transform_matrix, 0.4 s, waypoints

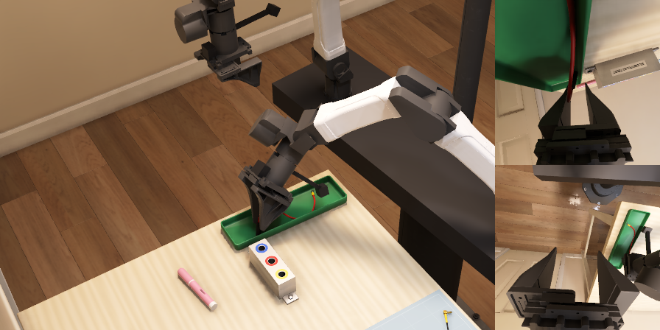R 302 -324 222, -1 5 -100, 7 100 5, 75. L 452 -83 42, 78 6 -62, 9 98 20, 27. Camera 1085 915 1346, -38 -62 -69, -81 58 -7
right matrix: -0.998 0.066 -0.014 0.302 0.065 0.997 0.049 -0.324 0.017 0.048 -0.999 0.222; gripper: 0.075
left matrix: -0.620 0.089 0.780 0.452 0.214 0.975 0.059 -0.083 -0.755 0.203 -0.624 0.042; gripper: 0.027

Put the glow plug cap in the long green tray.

right matrix: -0.997 0.070 -0.015 0.301 0.070 0.996 0.048 -0.324 0.018 0.047 -0.999 0.222
left matrix: -0.628 0.087 0.774 0.448 0.207 0.977 0.058 -0.085 -0.751 0.197 -0.631 0.056; gripper: 0.044
